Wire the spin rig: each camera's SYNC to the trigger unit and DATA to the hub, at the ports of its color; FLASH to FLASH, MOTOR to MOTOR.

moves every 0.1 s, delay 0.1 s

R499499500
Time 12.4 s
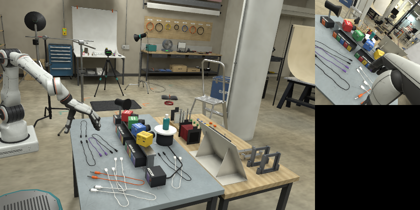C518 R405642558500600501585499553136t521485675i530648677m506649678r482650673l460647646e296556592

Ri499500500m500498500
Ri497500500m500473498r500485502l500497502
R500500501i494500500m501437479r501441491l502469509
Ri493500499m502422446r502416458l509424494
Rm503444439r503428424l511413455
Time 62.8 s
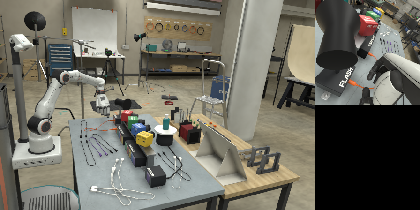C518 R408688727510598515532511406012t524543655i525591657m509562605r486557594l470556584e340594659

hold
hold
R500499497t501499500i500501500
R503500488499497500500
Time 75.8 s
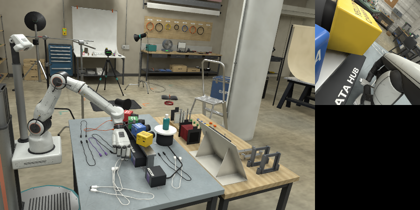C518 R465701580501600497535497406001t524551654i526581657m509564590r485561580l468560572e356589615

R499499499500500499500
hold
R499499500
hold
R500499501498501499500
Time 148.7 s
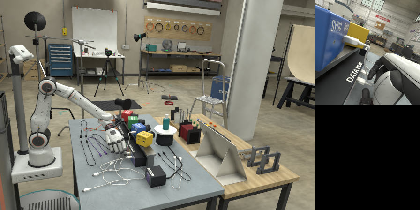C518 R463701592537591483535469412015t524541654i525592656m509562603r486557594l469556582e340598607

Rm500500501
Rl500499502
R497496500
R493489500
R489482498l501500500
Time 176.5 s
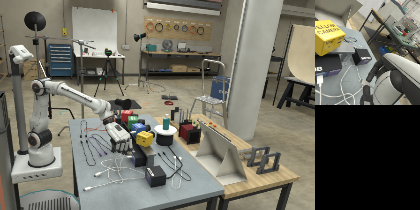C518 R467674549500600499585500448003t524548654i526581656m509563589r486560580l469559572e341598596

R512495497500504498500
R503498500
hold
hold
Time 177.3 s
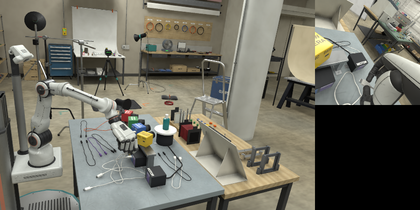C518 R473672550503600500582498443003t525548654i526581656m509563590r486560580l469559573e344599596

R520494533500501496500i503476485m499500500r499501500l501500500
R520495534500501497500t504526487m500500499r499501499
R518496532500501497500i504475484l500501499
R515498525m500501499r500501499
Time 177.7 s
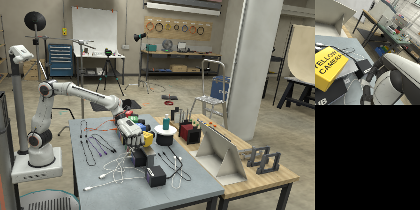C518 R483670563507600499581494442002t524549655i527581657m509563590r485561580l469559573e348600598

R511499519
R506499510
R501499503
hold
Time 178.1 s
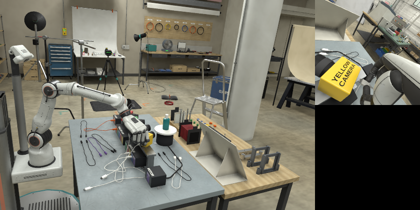C518 R488669570508600499581493441002t525549655i526581657m509564589r486561580l469560573e351600599

hold
hold
hold
R498498500
hold
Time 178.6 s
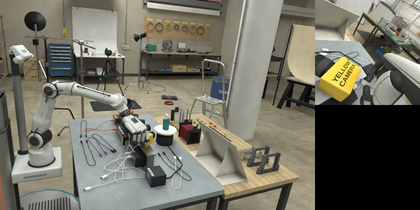C518 R487669570508600500581493441002t525549655i526581657m509564589r486561580l469560573e350600599

hold
hold
hold
hold
R501499501502499501500
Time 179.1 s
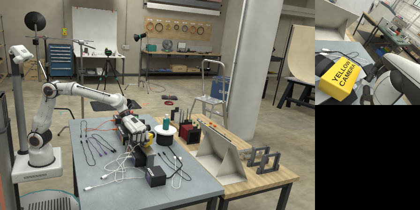C518 R487669570508600500581493441002t525549655i526581657m509564589r486561580l469560573e350600599

R502499503503498502500
R503498505503498502500
R503498506
R502499505
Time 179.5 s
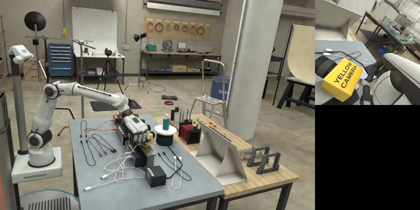C518 R489669572506600504582497443002t525549655i526581657m509564589r486561580l469560573e353601598

R500499502
hold
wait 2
R500499501
R501499503
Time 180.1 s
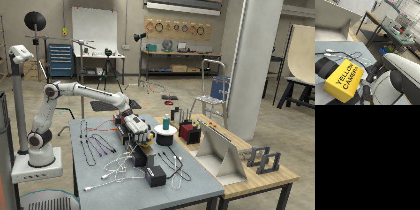C518 R489669572506600504582497443002t525549655i526581657m509564589r486561580l469560573e353601598

R501499504
R501499505
R502499506500501499500
R502498507
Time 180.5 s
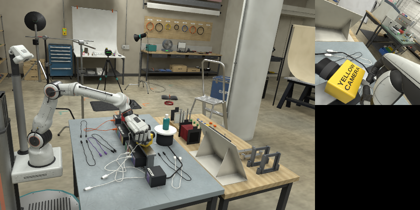C518 R490669574506600503582497443002t525549655i526581657m509564589r486561580l469560573e354601599

hold
hold
hold
hold
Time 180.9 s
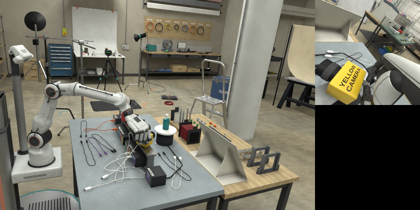C518 R490669574507600503582497442002t524549655i526581657m509564589r486561580l469560573e354601599

hold
R501499506499501499500
R502499508499502498500
R503499511499502498500
R503499513499502499500
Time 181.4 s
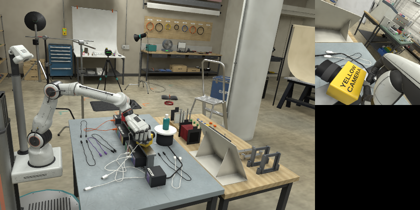C518 R491669575508600502580495441002t522550655i526582657m509564589r486561580l469560573e353601600

R502499511
hold
Rt506525485r500500499
hold
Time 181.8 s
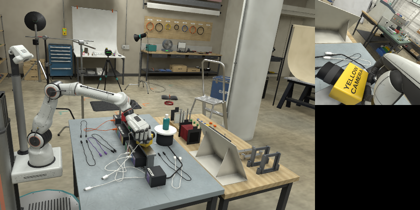C518 R491669576509600502579494439002t522550655i526582658m509564589r486561580l469560573e354601600

R501498506
R500498502
R498499498
R498499498
hold
R499499500
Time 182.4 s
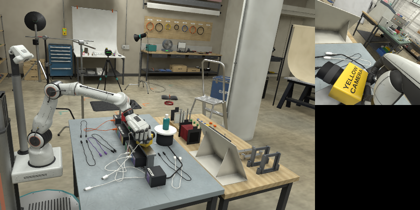C518 R491669576509600502579494440002t523550655i526582657m509564589r486561580l469560573e353601600

hold
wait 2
R499499499
hold
hold
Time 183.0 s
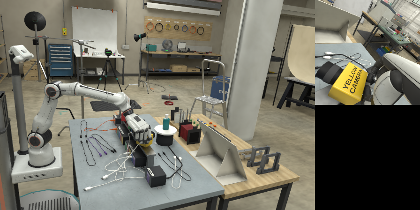C518 R491669576509600502579494440002t523550655i526581657m509564589r486561580l469560573e353601600

Rt502514494i502486493
Rt499500500i500499500
Rt500499500i500501500
Rt500498500i500502500
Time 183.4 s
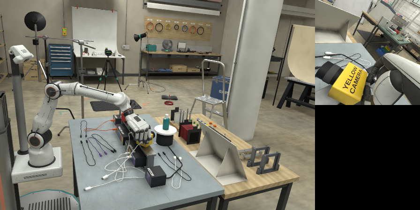C518 R491669575509600501579494440003t523549655i526582658m509564589r486561580l469560573e353601600

Rt500498499i500502499
Rt500498500i500503500
Rt501491501i499509500m500498506r500497504l501497503
Rt501493500i499508500m500497510r500496505l500498504
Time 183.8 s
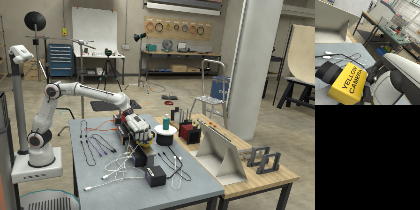C518 R491669575509600501579494440007t523546655i526585657m509564589r486561580l469559573e353601600

Rt501497499i499505499m500497511r500497509l501497508
Rm500500509r500499506l500500505
Rm500501506l501499503
Rm500500503r500500503l501500502
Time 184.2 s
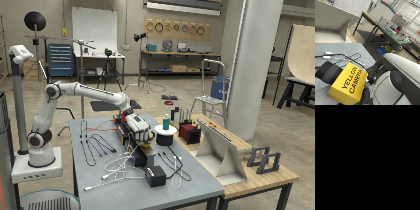C518 R491669575509600501579494440014t524541654i524592657m509561602r486557588l469557580e353601600

Rm500500502r500500503l501500502
Rr500500503l500500502
R498495499r500500503l500500503
R496488497
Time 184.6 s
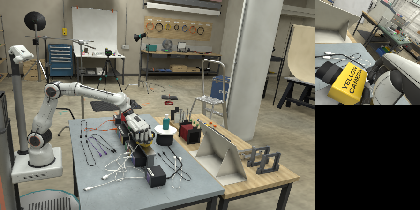C518 R491669575509600501579494440014t524542654i524592657m509561605r486557592l469556582e353601600

R493480492
R490476485l501499501
R489477482
R490481485
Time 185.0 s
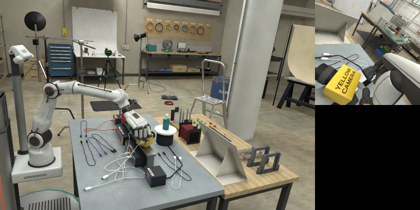C518 R488660571509600501579494440014t524542654i524592657m509562605r486557593l470556585e350600599

R493488490
R497494496
hold
hold
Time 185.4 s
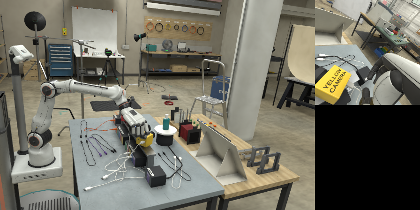C518 R486656567509600502579494440014t524542654i524592657m509562605r486557594l470555585e349600598

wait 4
R499499501
hold
hold
hold
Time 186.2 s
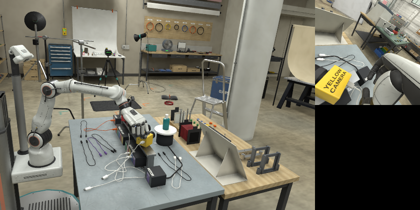C518 R486656568509600501579494440014t524542654i524592657m509562605r486557594l470555585e349600598

R495502502500504500500t500501500i500498499
R489505505500509500500t501506498i501494497m500500498r500500498l500501498
R483509509500513500500t500501500i500498500m500500501r499500500l500500499
R479511510500516501500t501506498i501494498m500500498r500500498l500501498
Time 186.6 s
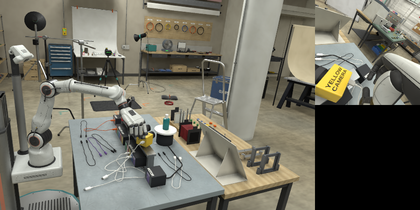C518 R482659570509600501572494430008t525545653i525588655m509561604r486557592l470556584e346599600

R477513511500518502500t500499501i500501501m500500502r500500501l500500501
R477513511500518502500t500502499i500497499m500501500r500501500l501500500
R477513511500518502500t499497502i499503502m500501502r500500502l500499501
R478512511499518502500r500500501
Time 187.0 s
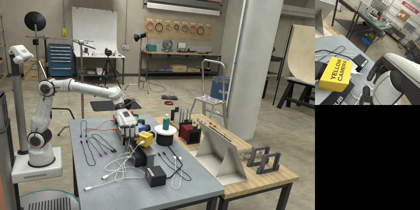C518 R472664575508600499550495414007t525546653i525587655m509562604r486557593l470556584e343598602

R478513511500518502500l500500501
R477513511500518502500
R477512510500518502500
R477513511500518502500
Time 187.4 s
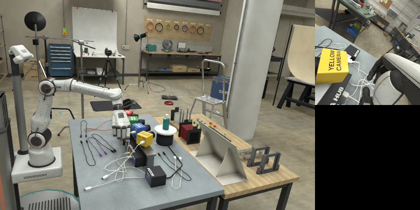C518 R463670580507600497524495403011t524544655i525590657m509562605r486557594l470556585e343598604

R478514511501518503500
R478514511501518503500
R478513510501518502500
R477513511501518502500
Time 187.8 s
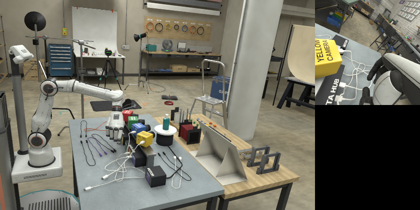C518 R453676585505600497497497400011t524544655i525590657m509562605r486557594l470556585e345599606

R477514511501518502500
R477514511501518502500
R477513510501519502500
R477513510501519502500
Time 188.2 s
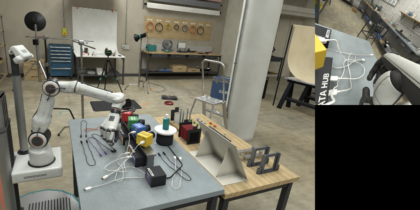C518 R443681590503600497470498405011t524544655i525590657m509562605r486557594l470556585e347599607

R477514511502518502500
R477514511502518502500
R477513510502518501500
R477513510501518501500
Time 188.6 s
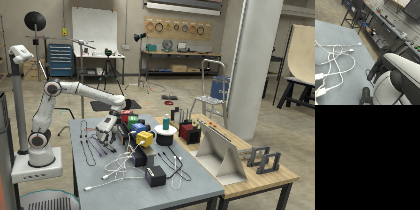C518 R434687595502600498445499416011t524544655i525590657m509562605r486557594l470556585e348600608

R477513511501518501500
R477513511502519501500
R478513510502518501500
R479512509502517501500
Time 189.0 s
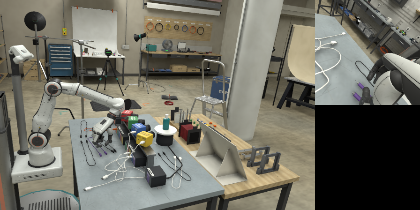C518 R424693600501600499424500435011t524544655i525590657m509562605r486557594l470556585e349600608

R482509507501514501500
R487506505501510501500
R493503503501505501500
hold
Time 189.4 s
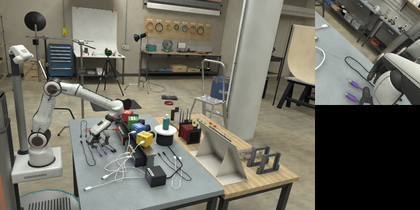C518 R419696603501600499415500448011t524544655i525590657m509562605r486557594l470556585e348600607

hold
hold
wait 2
R500500499
hold
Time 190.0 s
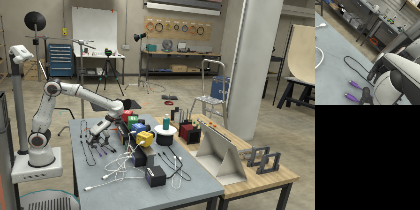C518 R419697603500600500415500448011t524544655i525590657m509562605r486557594l470556585e349600607

hold
hold
R504508494502500497500t500503499i500498499
R507516488504500494500t501507498i501494498m500500498r500500498l501500498
R507520487505500494500t500503499i500498499m499500500r500500499l501500500
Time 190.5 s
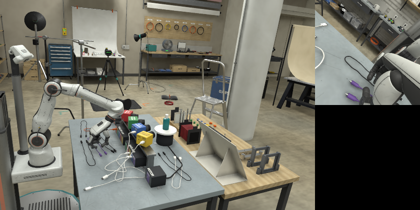C518 R420699602503600501415503448009t524545654i525589656m509562605r486557594l470556585e348600606

R505519490504499495500t501506498i501494498m500500498r500500498l500500498
R503515494t500498501i500500501m500500501r500500501l500500501
R500510498t500501500i500497500m500500499r500500499l500500499
R497504499500501500500t499497501i499502501m500500502r500500501l500500501
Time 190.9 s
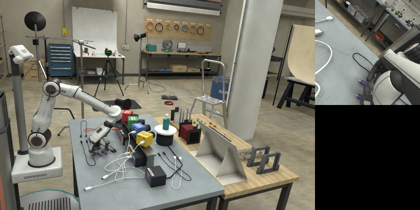C518 R423707598508600506416510447003t525549654i525585656m509562604r486557593l470556584e349600606

R495501497499503500500r500500501
R493499495499504501500t500498501
R492499495499505502500
R491499494499505502500
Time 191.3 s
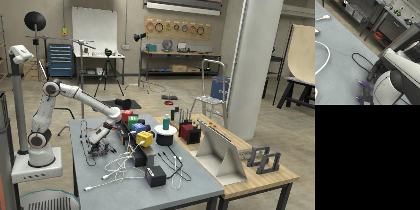C518 R420707597507600504413509451006t524547654i525587656m509562605r486557594l469556584e348600605

R492500495499504502500
R495501497498502503500
R499502499498501503500
R501502501498500503500
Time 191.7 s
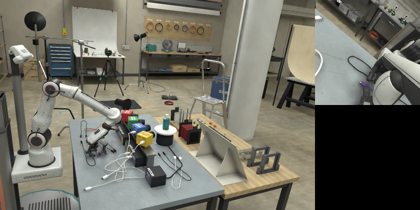C518 R418708595504600502411504455006t525547655i525587656m509562605r486557594l469556584e350600605

R501502501498499503500
hold
hold
hold
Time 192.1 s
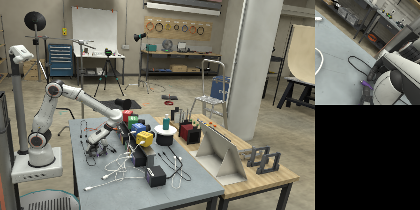C518 R418708595501600500411501455006t525547655i525587656m509562605r486557594l469556584e352601606

Ri500499501
Rt500506500i501495500
hold
Ri501495500
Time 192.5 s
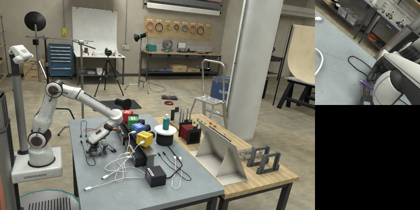C518 R418708596501600500411501455001t525551655i526584657m509562605r486557594l469556584e352601606

Rt500503500i500495500
Rt500497500i499500500
Rt500501499i500497499m500500499r500500499l501500499
Rt500503498i501496498m500499495r500500496l501501496
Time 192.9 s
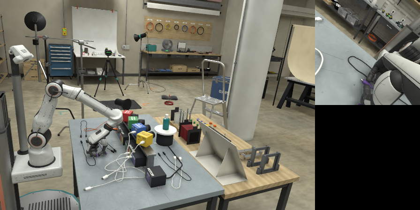C518 R418708595501600500411501455000t525551655i526582657m509562605r486557594l469556584e352601606

hold
Rm500500495r500500496l501501496
Rm500500495r500500496l501501497
Rr500500496l500501497
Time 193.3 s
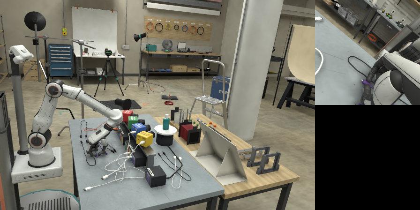C518 R418708596501600500411501455000t524552654i526581656m509562599r486557588l470557579e352601606

Rm500500496r500501496l500501497
Rm500500496r500501496l500501497
R500496500t501509496i501491496m500501497r499502498
R500488500t502517492i503483491r499502498
